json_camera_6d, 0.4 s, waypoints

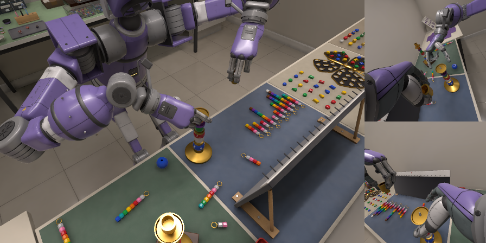R 39 -24 630, 49 8 87, 75 47 -47, 52, tips 15 1 125, 16 92 126, 6 43 74, -10 41 66. L 156 -137 636, 3 68 74, 36 -70 62, 22, tips 15 -28 124, 24 -64 125, 6 -64 125, -11 -43 56. Base. Camera 666, -3 -68 -74
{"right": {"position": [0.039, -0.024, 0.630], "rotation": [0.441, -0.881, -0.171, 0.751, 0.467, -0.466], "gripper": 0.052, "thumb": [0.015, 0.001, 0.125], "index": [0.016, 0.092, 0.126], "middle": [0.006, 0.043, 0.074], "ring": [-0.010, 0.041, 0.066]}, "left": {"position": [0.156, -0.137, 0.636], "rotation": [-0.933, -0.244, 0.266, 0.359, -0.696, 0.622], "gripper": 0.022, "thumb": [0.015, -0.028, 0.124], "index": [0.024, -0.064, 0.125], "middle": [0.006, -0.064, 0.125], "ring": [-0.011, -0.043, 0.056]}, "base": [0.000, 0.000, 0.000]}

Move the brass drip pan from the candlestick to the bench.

{"right": {"position": [0.050, -0.021, 0.649], "rotation": [0.439, -0.881, -0.173, 0.752, 0.466, -0.466], "gripper": 0.046, "thumb": [0.015, 0.005, 0.125], "index": [0.016, 0.088, 0.126], "middle": [0.006, 0.043, 0.074], "ring": [-0.010, 0.041, 0.066]}, "left": {"position": [0.156, -0.137, 0.636], "rotation": [-0.933, -0.244, 0.265, 0.359, -0.696, 0.622], "gripper": 0.007, "thumb": [0.015, -0.037, 0.122], "index": [0.023, -0.061, 0.124], "middle": [0.007, -0.060, 0.123], "ring": [-0.011, -0.043, 0.056]}, "base": [0.000, 0.000, 0.000]}
